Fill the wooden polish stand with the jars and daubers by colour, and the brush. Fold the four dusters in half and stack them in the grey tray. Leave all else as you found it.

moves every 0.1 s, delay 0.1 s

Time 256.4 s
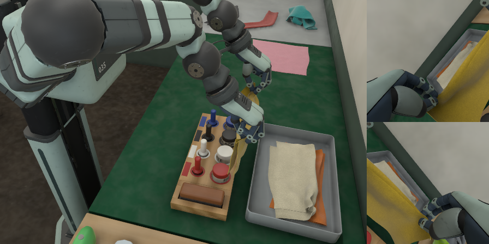C540 R531609376500600500596500471000t514540602i519552605m506550605r492536547e463532343 L544609419500600500404500529000t513462603i520453605m505451604r492464547e491514471

hold
R499501501 L499501501
R499503501 L499503501
R499506501 L499506501
R499508502 L499508502
R499510502 L499510502
R499512502 L500512502
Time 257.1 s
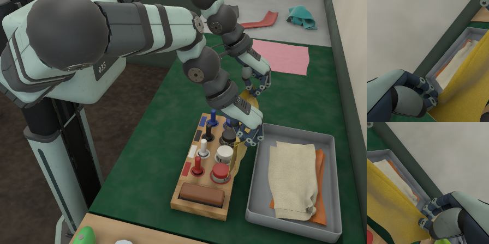C540 R531612376500600500596500471000t514540602i519552605m506550605r492536547e464533343 L544612420500600500404500529000t513462603i520453605m505451604r492464547e492515470

R500513502 L500514502
R500514502 L499515502
R499515502 L499515502
R499515502 L499515502
R500515502 L500515503
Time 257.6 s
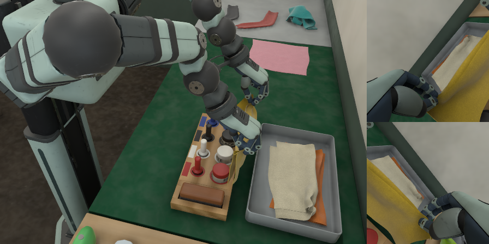C540 R531620377500600500596500471000t514540602i519552605m506550605r492536547e468537343 L544621420500600500404500529000t513462603i520453605m505451604r492464547e497519467

R501514502 L501515503
R503514501 L503514501
R506513499 L505513499
R509511498 L509511498500500500500
R511509498 L511509498501500501500
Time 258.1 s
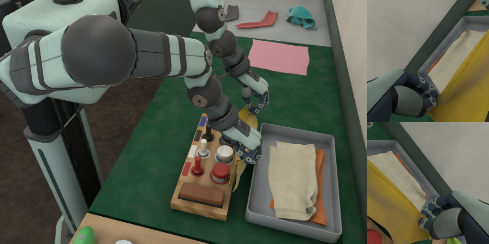C540 R534627377500600500596500471000t514540602i519552605m506550605r492536547e471540344 L546628420500600500404500529000t513462603i520453605m505451604r492464547e501523465

R511507497500500501500 L512507498
R512506497 L512506497500500501500
R513506497 L512506497
R513505496e506511500 L513505497
R513503496 L514504497
